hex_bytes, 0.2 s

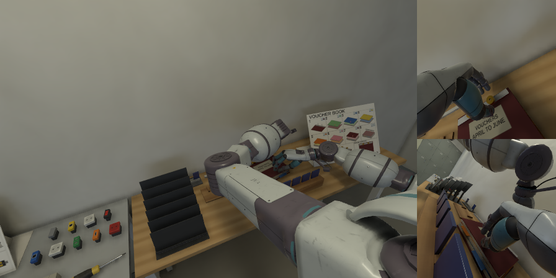R 300 755 798, -57 81 13, -79 -58 18, 6, tips 21 45 153, 33 71 155, 9 72 154. L 254 738 915, 0 100 -1, 42 -1 -91, 42, tips 21 -27 153, 34 -89 155, 9 -89 154. Base. Camera 822, -6 55 83, 99 10 0

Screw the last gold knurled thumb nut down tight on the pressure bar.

800800800800800800DAC8008008008008008008008008008067F97F38088083FDA52800800800800800800800800800800800800
